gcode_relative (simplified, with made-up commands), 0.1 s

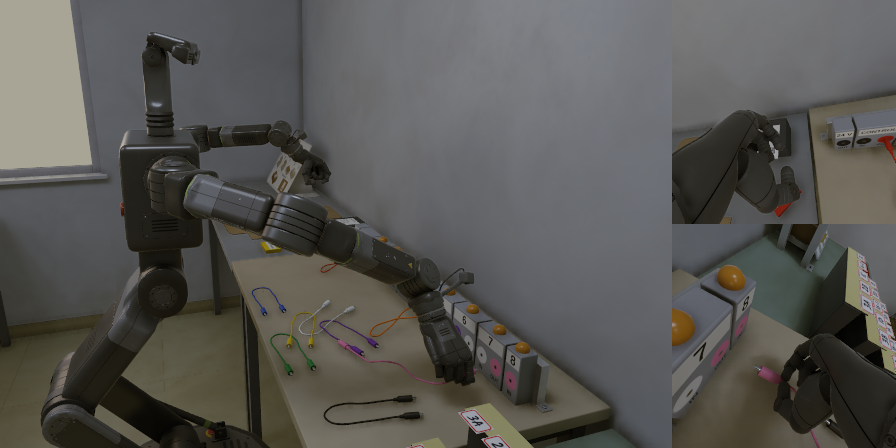R 525 -550 35, 21 7 -97, 0 -100 -7, 0, tips 17 39 106, 19 54 108, 6 45 64, -10 43 56, -22 42 51. L 506 359 233, 11 -30 -95, -94 -34 0, 13, tips 17 -27 107, 18 -67 108, 6 -43 74, -10 -41 66, -22 -39 59. Base. Camera -6 -1337 652, 31 90 -30, 95 -32 1

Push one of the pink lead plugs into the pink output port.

T1 G91 G1 X4.3 Y-0.1 Z0.2 A0.0 B2.4 C-0.5 S0.0
T2 G91 G1 X0.0 Y0.0 Z0.0 A0.0 B0.0 C0.0 S13.0
